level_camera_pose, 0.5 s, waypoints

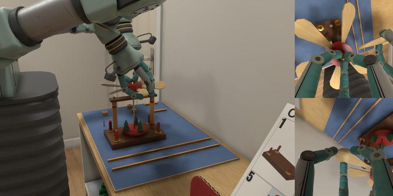R 0 224 714, 51 85 12, -45 15 88, 33, tips 0 -24 146, 21 12 146, -23 12 146. L -48 212 828, 18 96 -23, 59 -29 -75, 8, tips 0 9 145, 12 -6 146, -12 -6 146. Base. Camera 447, 0 32 95, 100 0 0
R500556428551585512455515588033t500500500i500500500m500500500 L488553457518596477559471425008t500500500i500500500m500500500 B500500500

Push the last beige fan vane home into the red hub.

R499557430551585512455515588019t500506498i489495496m511496496 L488553457518596477559471425000t499499499i494501497m506502498
